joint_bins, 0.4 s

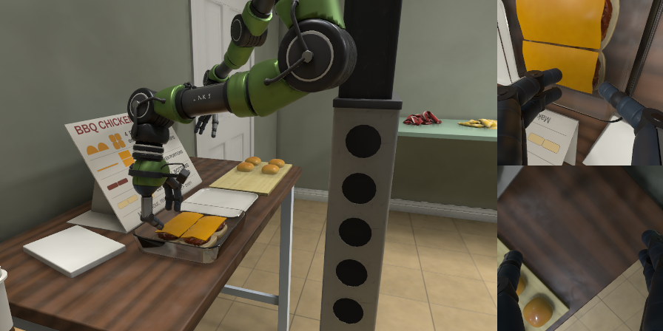R joints 40 43 24 16 -111 -9, 514 -478 140, 19 32 -93, 78 -62 -6, 126, tips 0 -75 146, 12 74 147, -12 74 147. L joints -6 -26 106 -18 -82 -82, 283 180 84, 0 -38 -93, 1 93 -38, 40, tips 0 29 145, 12 -28 146, -12 -28 147. Torso joints 845. Base. Camera -138 793 401, 33 -90 -27, -94 -34 0

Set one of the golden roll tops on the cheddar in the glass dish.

128 129 127 128 129 128 255 128 128 128 128 128 128 128 128 128 113 134 150 116 114 96 133 128 140 128 128 116 128 128 117 128 128 128 128 128
